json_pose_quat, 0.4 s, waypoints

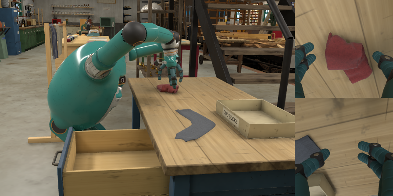R 448 -156 929, 16 4 -99, -11 99 3, 51, tips 0 -35 145, 12 33 146, -12 33 146. L 420 98 909, -4 -3 -100, -99 15 3, 106, tips 0 62 146, 12 -61 147, -12 -60 147. Base. Camera 484 -1645 1240, -11 96 -25, 99 12 2
{"right": {"position": [0.448, -0.156, 0.929], "rotation": [0.082, -0.052, 0.995, 0.018], "gripper": 0.051, "thumb": [0.000, -0.035, 0.145], "index": [0.012, 0.033, 0.146], "middle": [-0.012, 0.033, 0.146]}, "left": {"position": [0.420, 0.098, 0.909], "rotation": [0.023, 0.653, -0.757, -0.001], "gripper": 0.106, "thumb": [0.000, 0.062, 0.146], "index": [0.012, -0.061, 0.147], "middle": [-0.012, -0.060, 0.147]}, "base": [0.000, 0.000, 0.000]}

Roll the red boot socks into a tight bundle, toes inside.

{"right": {"position": [0.448, -0.155, 0.929], "thumb": [0.000, -0.034, 0.145], "index": [0.012, 0.032, 0.147]}, "left": {"position": [0.422, 0.113, 0.915], "rotation": [0.100, 0.744, -0.660, -0.009], "gripper": 0.076, "thumb": [0.000, 0.051, 0.145], "index": [0.012, -0.041, 0.146], "middle": [-0.012, -0.041, 0.147]}}
